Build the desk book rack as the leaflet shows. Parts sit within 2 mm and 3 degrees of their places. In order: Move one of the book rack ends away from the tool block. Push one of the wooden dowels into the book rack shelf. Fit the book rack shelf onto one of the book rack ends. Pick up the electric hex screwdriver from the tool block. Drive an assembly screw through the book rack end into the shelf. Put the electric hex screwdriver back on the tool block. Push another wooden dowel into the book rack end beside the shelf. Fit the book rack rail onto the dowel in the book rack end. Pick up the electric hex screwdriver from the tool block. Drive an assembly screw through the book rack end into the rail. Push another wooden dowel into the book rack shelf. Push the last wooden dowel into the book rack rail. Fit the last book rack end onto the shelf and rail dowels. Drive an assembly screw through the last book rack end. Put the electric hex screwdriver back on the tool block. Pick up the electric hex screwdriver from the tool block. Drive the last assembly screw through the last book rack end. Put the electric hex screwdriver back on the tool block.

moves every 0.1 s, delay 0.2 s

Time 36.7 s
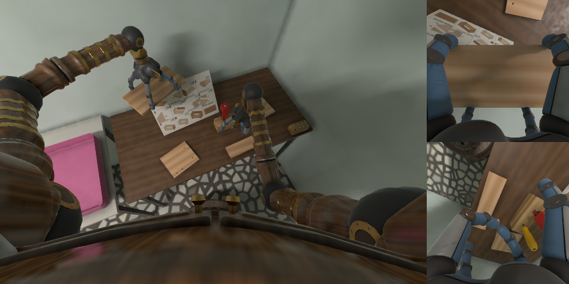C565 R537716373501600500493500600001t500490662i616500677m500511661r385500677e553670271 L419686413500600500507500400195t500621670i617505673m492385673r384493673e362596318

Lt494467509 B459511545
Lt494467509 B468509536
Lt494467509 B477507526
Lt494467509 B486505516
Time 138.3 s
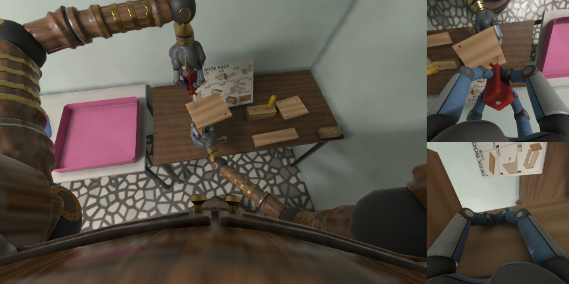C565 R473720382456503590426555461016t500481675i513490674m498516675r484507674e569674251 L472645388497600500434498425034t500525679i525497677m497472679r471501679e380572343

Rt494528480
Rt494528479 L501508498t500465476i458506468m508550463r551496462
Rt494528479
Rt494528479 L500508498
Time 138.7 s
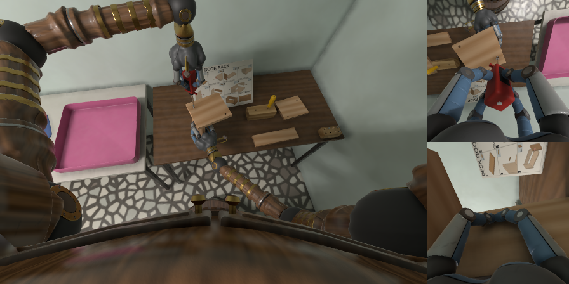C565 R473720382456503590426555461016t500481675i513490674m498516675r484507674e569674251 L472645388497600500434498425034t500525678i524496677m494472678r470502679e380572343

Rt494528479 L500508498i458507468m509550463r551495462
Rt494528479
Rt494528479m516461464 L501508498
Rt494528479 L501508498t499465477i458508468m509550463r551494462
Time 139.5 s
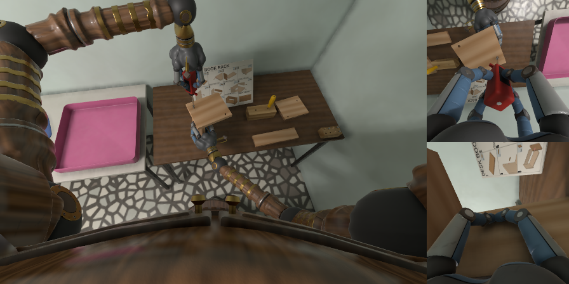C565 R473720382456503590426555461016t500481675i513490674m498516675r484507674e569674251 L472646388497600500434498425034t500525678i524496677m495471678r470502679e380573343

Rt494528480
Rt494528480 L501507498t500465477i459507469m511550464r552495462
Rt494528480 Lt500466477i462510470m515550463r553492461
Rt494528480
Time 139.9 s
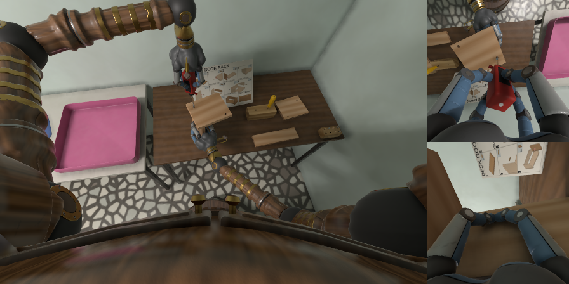C565 R473720382456503590426555461016t500481675i513490674m498516675r484507674e569674250 L472646388497600500434498424033t500524678i520492675m488472678r468506679e380573343

Rt494528480
Rt494528480m517461464 Li462511470m516550463r553491461
Rt494528480
Rt494528480 L502507497500501500500
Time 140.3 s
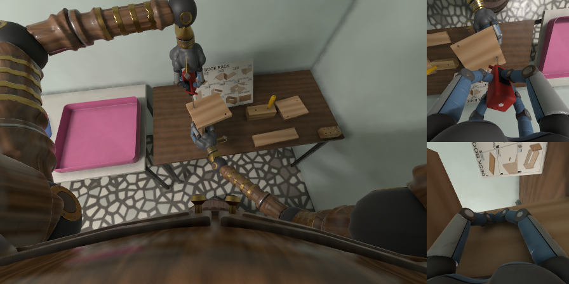C565 R473720382456503590426555462016t500481675i513490674m498516675r484507674e569674251 L472646388496600501434498425033t500524678i521493676m489472678r468505679e380573343

Rt494528480 L503508496501501501500t499466477i461512470m516550463r553491461
Rt494528480 L504508495501502501500i460507468m511550463r553495462
Rt494528480 L504509494501502501500
Rt494528480 L504509495501502501500
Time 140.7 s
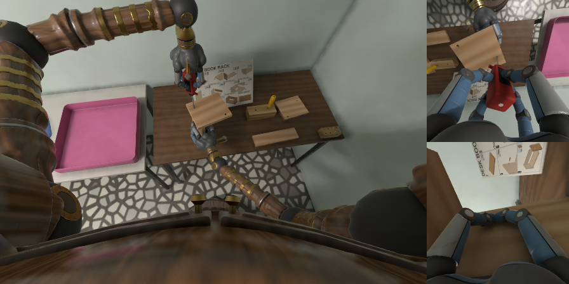C565 R473720382456503590426555462016t500481675i513490674m498516675r484507674e569674251 L472647388495600502435498424033t500524678i521493676m489472678r468505679e381572344

Rt494528480 L503508495500502501500
Rt494528479 L502508496
Rt494528479 L502509497
Rt494528480
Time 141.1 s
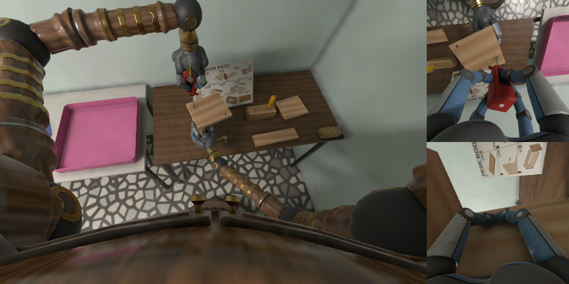C565 R473720382456503590426555462016t500481675i513490674m498516675r484507674e569674251 L473647386492600504435498424032t500524677i519491675m486472678r468507679e382572344

Rt494528480
Rt494528479m517460463
Rt494528480 L500509498
Rt494528480
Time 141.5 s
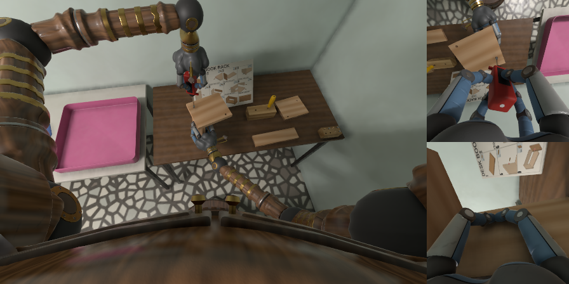C565 R473720382456503590426555462016t500481675i513490674m498516675r484507674e569674251 L473647386492600504435498424032t500524677i519491675m485472678r467508679e383572344

Rt494528480
Rt494528480
Rt494528480 L501509498
Rt494528480
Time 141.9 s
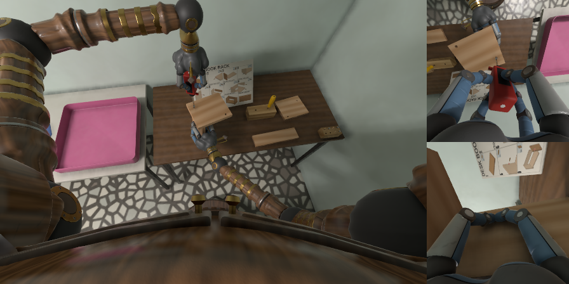C565 R473720382456503590426555462016t500481675i513490674m498516675r484507674e569674251 L473647386492600504435498424032t500524677i518490674m483472677r467508679e383572344

Rt494528480
Rt494528480 L501509498500503499500
Rt494528480 Li465511471
Rt494528480
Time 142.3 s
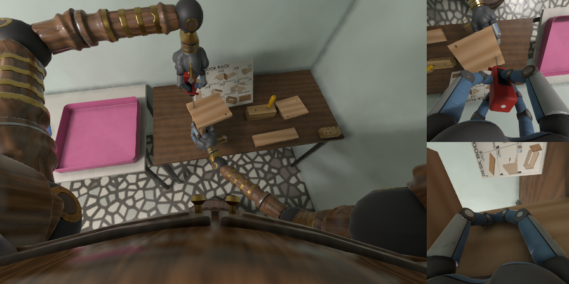C565 R473720382456503590426555462016t500481675i513490674m498516675r484507674e569674251 L473648386492600505435498424031t500523677i517489674m482472677r466509679e383572344

Rt494528480 L501509498
Rt494528480
Rt494528480
Rt494528480
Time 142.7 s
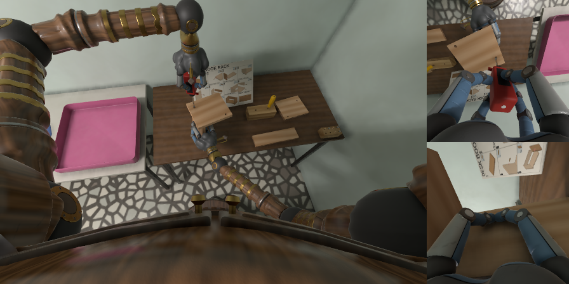C565 R473720382456503590426555462016t500481675i513490674m498516675r484507674e569674251 L473648386492600505435498424031t500523677i516488673m481472677r466510679e383572344

Rt494528480 L501508498
Rt494528480
Rt494528480
Rt494528480
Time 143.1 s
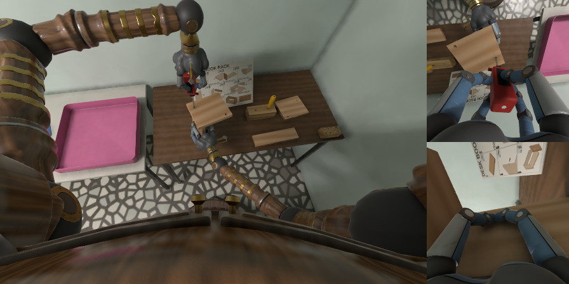C565 R473720382456503590426555462016t500481675i513490674m498516675r484507674e569674251 L473648386491600505435498424031t500523677i516488673m480472677r466510679e383573344

Rt494528480
Rt494528480
Rt494528480
Rt494528480m518460462
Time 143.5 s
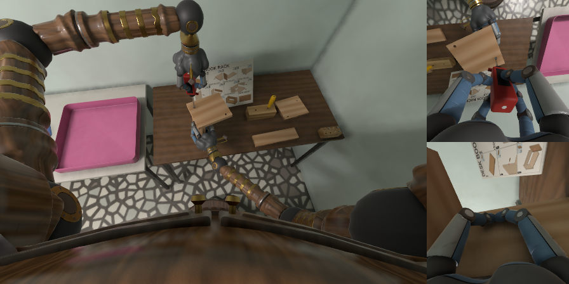C565 R473720382456503590426555462016t500481675i513490674m498516675r484507674e569674250 L473649386491600505435498424030t500523676i515487673m479472677r466510679e383573344

Rt494528480 Lt500468479i467514473r556489461
Rt494528480
Rt494528480
Rt494528480
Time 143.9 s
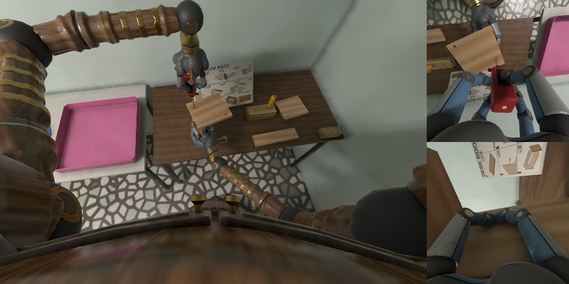C565 R473720382456503590426555462016t500481675i513490674m498516675r484507674e569674250 L473649386491600505435498424030t500522676i515487673m478473677r466511679e383573344

Rt494528480
Rt494528480
Rt494528480 L501504498499502499500
Rt494528480 L502506498i467514473m523549465r556488461
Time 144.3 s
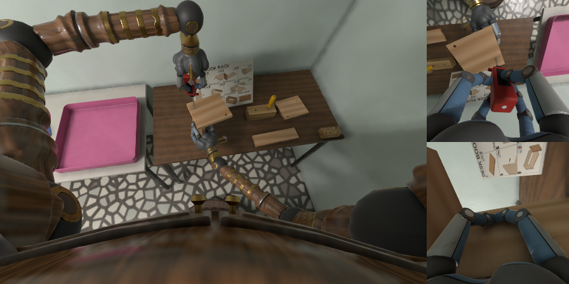C565 R473720382456503590425555462016t500481675i513490674m498516675r484507674e569674250 L473649386492600505434498425030t500523677i515487673m479473677r466510679e383573344

Rt494528480 L503507498
Rt494528480 L503508498499502500500
Rt494528480 L503509498499502501500
Rt494528480 L504509498i467513472m521549464r556490461
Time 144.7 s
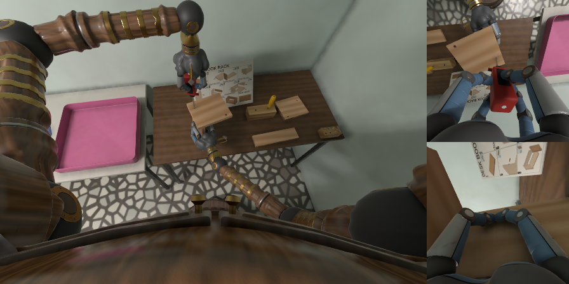C565 R473720382456503590425555462016t500481675i513490674m498516675r484507674e569674251 L473649386491600505434498425030t500523677i515487673m479472677r466510679e384573345

Rt494528480 L503509498499502500500
Rt494528480 L502509498
Rt494528480
Rt494528480
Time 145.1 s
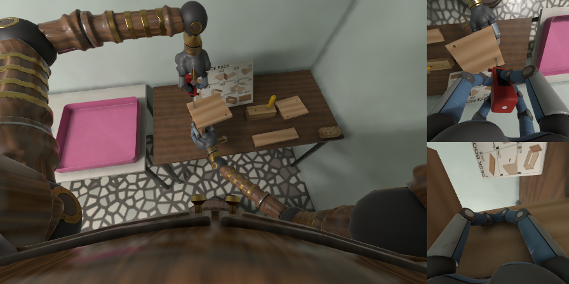C565 R473720382456503590425555462016t500481675i513490674m498516675r484507674e569674251 L474649386488599504435496424029t500522676i513485672m476473676r466512679e386573346

Rt494528480
Rt494528480
Rt494528480 L501508498
Rt494528480 Li471516475m527548466
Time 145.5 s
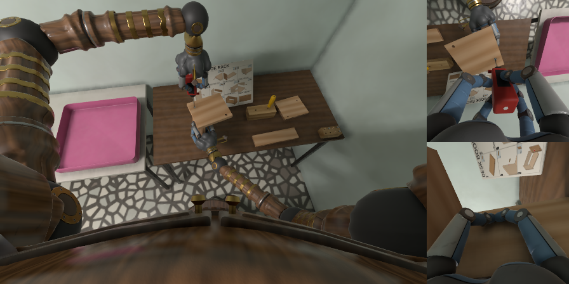C565 R473720382456503590425555462016t500481675i513490674m498516675r484506674e569674251 L474650386488599504436495424028t500521676i512484671m474473676r465513679e386573346

Rt494528480
Rt494528480 L501508498
Rt494528480
Rt494528480
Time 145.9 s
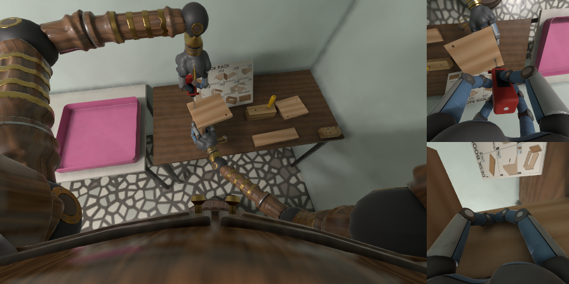C565 R473720382456503590425555462016t500481675i513490674m498516675r484506674e569674250 L474650386488599504436495424027t500520676i511483671m472473676r465513679e386573346

Rt494528480 L501508498
Rt494528480
Rt494528480
Rt494528480
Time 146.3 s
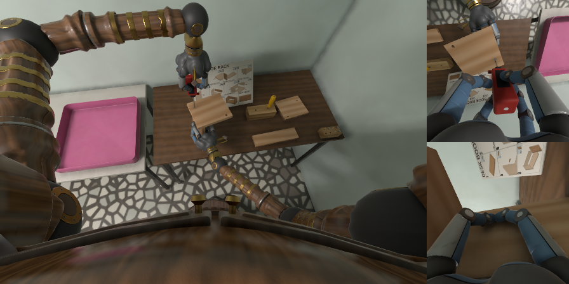C565 R473720382456503590425555462016t500481675i513490674m498516675r484507674e569674251 L474650386488599504435495424027t500520675i511483671m472473676r465513679e386573346

Rt494528480i469531474
Rt494528480 L501509498
Rt494528480
Rt494528480
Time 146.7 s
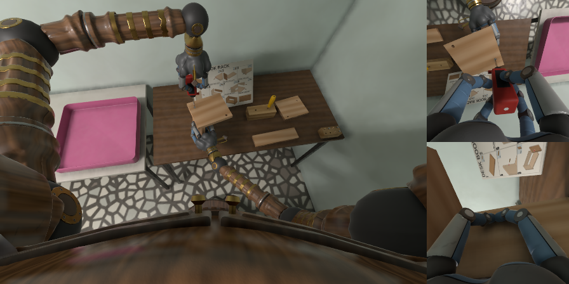C565 R473720382457503590425555462016t500481675i513490674m498516675r484507674e569674251 L474651386488599504436495424027t500520675i511483671m472473676r465513679e386573346

Rt494528480
Rt494528480
Rt494528480 L501508498
Rt494528480
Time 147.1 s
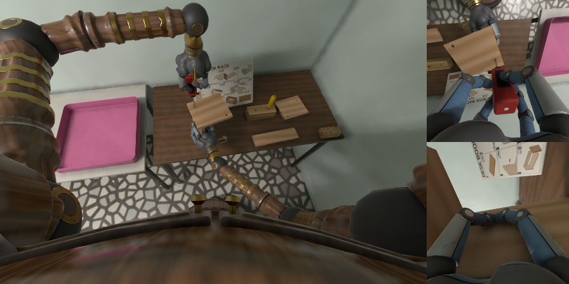C565 R473720382457503590425555462016t500481675i513490674m498516675r484506674e569674251 L474651387488599504436495424027t500520675i511483671m472473676r465513679e386573346

Rt494528480
Rt494528480
Rt494528480
Rt494528480
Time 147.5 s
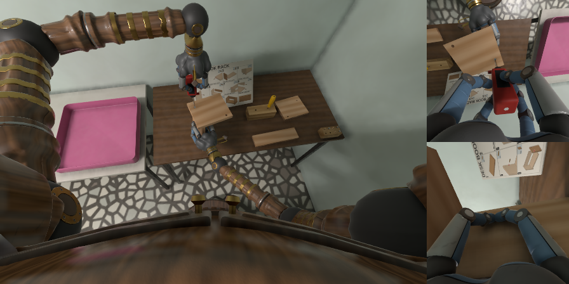C565 R473720382457503590425555462016t500481675i513490674m498516675r484506675e569674251 L474651386488599504436495423027t500520675i511483671m472473676r465513679e386573346

Rt494527480
Rt494527480
Rt494528480
Rt494528480
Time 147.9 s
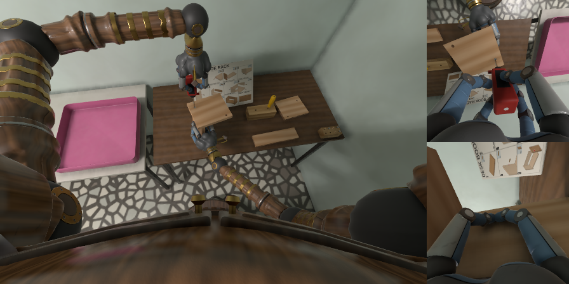C565 R473720382457503590425555462016t500481675i513490673m498516675r484506675e569674251 L474651386488599504436495423027t500520675i511483671m472473676r465513679e386573346

Rt494528480
Rt494527480
Rt494527480
Rt494527480
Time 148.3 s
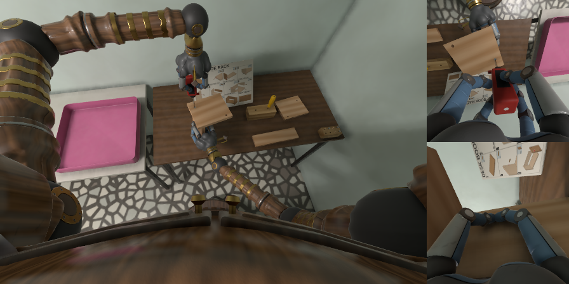C565 R473720382457503590425555462016t500481675i513490673m498516675r484507675e569674250 L474651386488599504436495423027t500520675i511483671m472473676r465513679e386574346

Rt494527481m518459461
Rt494527481
Rt494527481 L502507498500503499500
Rt494527481r536473469 L503508497500503501500
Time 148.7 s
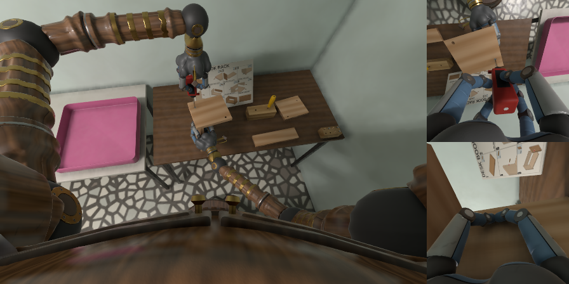C565 R473720382457503590425555463016t500481674i513490673m498517675r484507675e568674250 L474651386488599504435496424027t500520675i511483671m472473676r465513679e386574346

Rt494527481 L504509497500503501500
Rt494527481 L505509497500502501500
Rt494527481 L504509497500502501500
Rt494526481 L504509498500503501500
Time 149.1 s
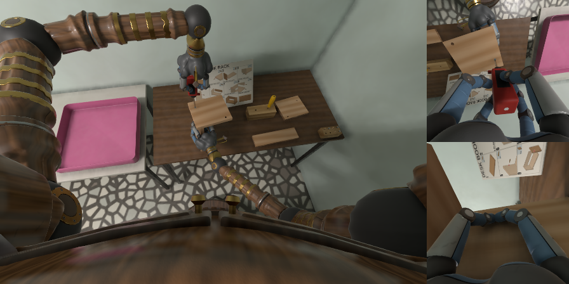C565 R473720382457503590425555463016t500481674i513490673m498517675r484507675e568674251 L475651386486599505435495424027t500520675i511483670m472473676r465513679e388573347

Rt494526481m518459460
Rt494526481
Rt494526481 L500509498
Rt494526481
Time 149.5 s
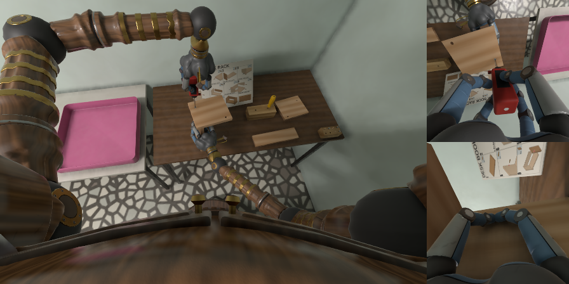C565 R473720382457503590425555463016t500481674i513490673m497516675r484507675e568674251 L476651386483598505436493424027t500520675i511483670m472473676r465514679e390573348

Rt494526481 L500508498500504499500
Rt494526482r536473468
Rt494526483m518458460
Rt494526483
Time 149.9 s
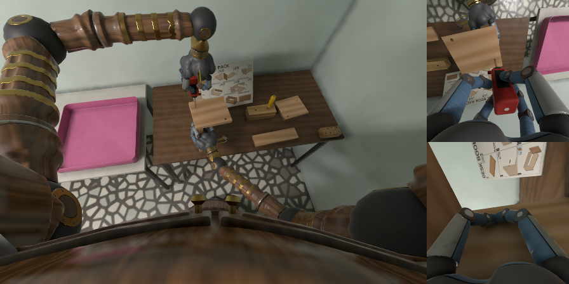C565 R473720382458503591425555463016t500482674i513490673m497517676r484507675e568674251 L477652386483598506436494423027t500519675i510482670m472473676r465514679e390573348

Rt494525483
Rt494525483
Rt494525483
Rt494525483 L500508498499502499500
Rt494525483 L500508498499499499500
Rt494525483 L500508498499498500500
Rt494525483 L501508499500498500500
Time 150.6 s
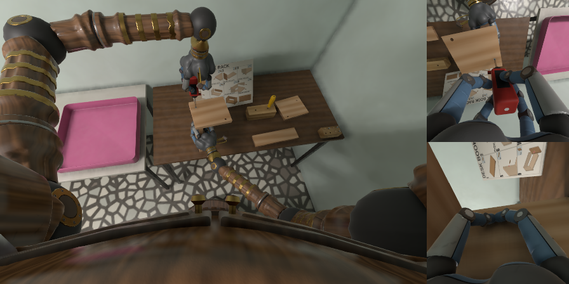C565 R473720382458503591425555464016t500482674i513490673m497517676r484507675e568674251 L477652386483598506438494422027t500520675i510482670m472473676r465514679e390573348

Rt494525483m518458459r537473467 L500508499500498499500
Rt494525483 L500508498
Rt494525483
Rt494525483
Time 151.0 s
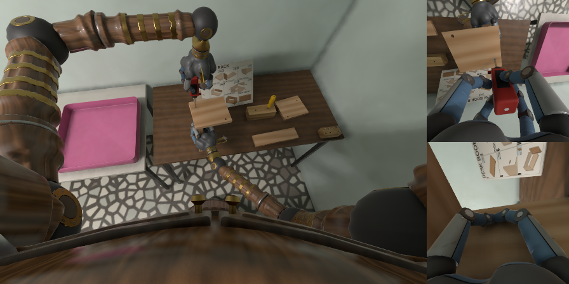C565 R473720382458503591425555464016t500482674i513490673m497517676r484507675e568674250 L477652386483598505444494417027t500519675i510482670m472473676r465514679e391574349

Rt494525483
Rt494525483 L500508498499503499500
Rt494525483 L500508499499500499500
Rt494525483 L500508499499498499500
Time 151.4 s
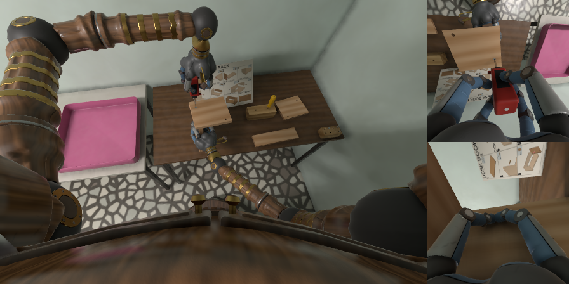C565 R473720382458503591425555464016t500482674i513490673m497517676r484507675e568674250 L477652386482598505445494417027t500519675i510482670m472473676r465514679e391574349

Rt494525483 L500508499499498499500
Rt494525483 L500508498499499499500
Rt494525483
Rt494525483
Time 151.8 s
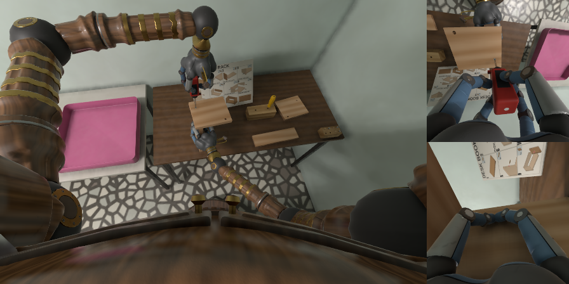C565 R473720382458503591425555464016t500482674i513490673m497517676r484507675e568674250 L477652386482598504450494414027t500520675i511483670m472473676r465513679e392575349

Rt494525483
Rt494525483
Rt494525484
Rt494525484 L499508499499499499500
Rt494525484
Rt494525484
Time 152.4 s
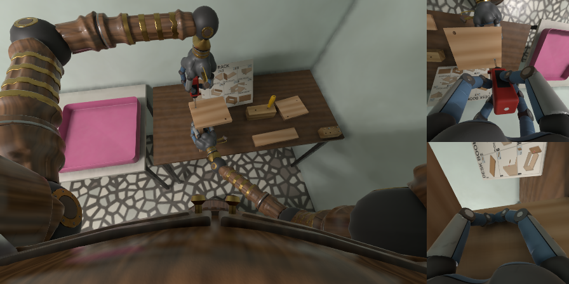C565 R473720382458503591425555463016t500481674i513490673m497517676r484507675e568674251 L477652386482598504451494413027t500520675i511483670m472473676r465513679e392575349

Rt494525484
Rt494525484
Rt494525484
Rt494525484 L500508498500500499500
Rt494524484 L500508498500499499500
Rt494524484
Rt494524484
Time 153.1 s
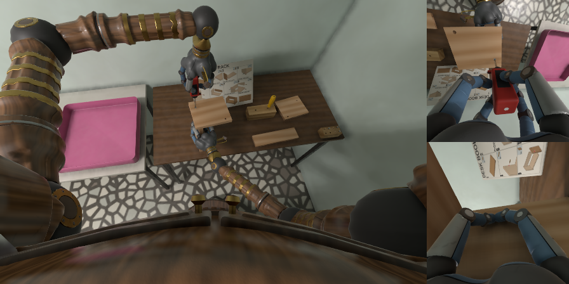C565 R473720382458503590425555463016t500481674i513490673m497517676r484507675e568674251 L477652386482598504452495412027t500520675i511483670m473473676r465513679e392575349

Rt494524484
Rt494524484
Rt494524484
Rt494524484 L499506499
Rt494524484 L499503499
Rt494524484 L500499499
Rt494524484 L500494498
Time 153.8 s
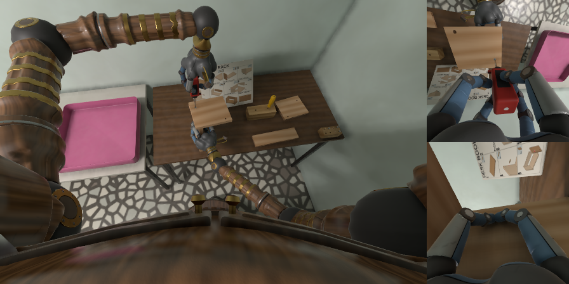C565 R473720382457503590425555463016t500481674i513490673m497517676r484507675e568674250 L477651386482598504452495412028t500520676i511483671m473473676r465513679e392575349

Rt494524484 L501489498e498493500
Rt494524484 L501483498e500490501
Rt494524484m517457459 L502478498e500490501
Rt494525484m517458459 L501484498i466512472m520549464r556490461e503492502
